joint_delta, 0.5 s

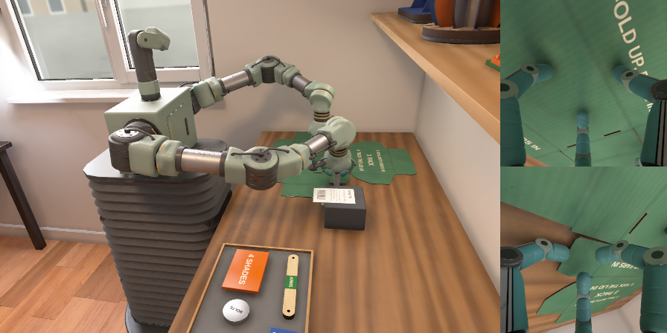R joints 81 4 -74 55 -118 93 111, 608 79 16, 1 43 -90, 1 90 43, 33, tips 0 -27 134, 21 12 133, -21 12 133. L joints 106 38 -117 86 -101 89 17, 550 253 17, -1 0 -100, 100 -1 -1, 80, tips 0 48 147, 43 -24 147, -39 -24 146. Torso joints 245. Base. Camera 566 -1003 622, -21 87 -46, 98 20 -7

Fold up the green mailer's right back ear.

R481518578525539469496496t500506498i500500500m500500500 L483504499506491478515501t500500500i496501502m493501502 T499 B500500500
